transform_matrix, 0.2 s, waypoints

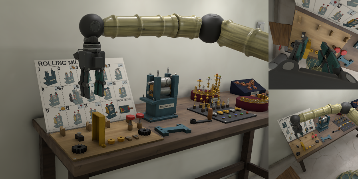R 884 -102 169, -1 0 -100, -48 -88 1, 44. Base. Camera 369 740 400, 37 -90 -22, -92 -39 4
matrix: 0.877 -0.480 -0.010 0.884 -0.480 -0.877 -0.004 -0.102 -0.007 0.008 -1.000 0.169; gripper: 0.044
base: 0.000 0.000 0.000

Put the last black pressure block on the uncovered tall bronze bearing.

matrix: 0.877 -0.480 -0.002 0.906 -0.480 -0.877 -0.001 -0.048 -0.002 0.002 -1.000 0.080
base: 0.000 0.000 0.001
